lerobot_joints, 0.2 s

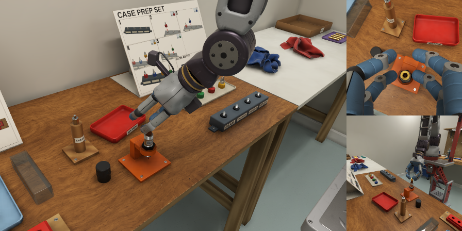R joints -23 35 140 1 -34 90, 654 198 151, 58 24 -78, 38 -92 0, 22, tips 19 -18 147, 18 20 147, -18 20 147, -18 -19 147. Torso joints 554. Camera 272 513 500, 56 -60 -57, -69 -72 8
{"j1.pos": -23.3, "j2.pos": 35.3, "j3.pos": 140.0, "j4.pos": 1.1, "j5.pos": -34.0, "j6.pos": 89.7, "grip.pos": 17, "thumb_x.pos": 18.5, "thumb_y.pos": -18.1, "thumb_z.pos": 147.0, "index_x.pos": 18.4, "index_y.pos": 19.8, "index_z.pos": 146.8, "middle_x.pos": -18.4, "middle_y.pos": 19.9, "middle_z.pos": 146.7, "ring_x.pos": -18.4, "ring_y.pos": -19.4, "ring_z.pos": 146.8, "t1.pos": 554.3}

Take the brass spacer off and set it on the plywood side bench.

{"j1.pos": -23.3, "j2.pos": 35.9, "j3.pos": 139.9, "j4.pos": 1.1, "j5.pos": -34.6, "j6.pos": 89.7, "grip.pos": 9, "thumb_x.pos": 18.5, "thumb_y.pos": -12.1, "thumb_z.pos": 147.0, "index_x.pos": 18.4, "index_y.pos": 13.8, "index_z.pos": 146.8, "middle_x.pos": -18.4, "middle_y.pos": 14.9, "middle_z.pos": 146.7, "ring_x.pos": -18.4, "ring_y.pos": -14.4, "ring_z.pos": 146.8, "t1.pos": 554.4}
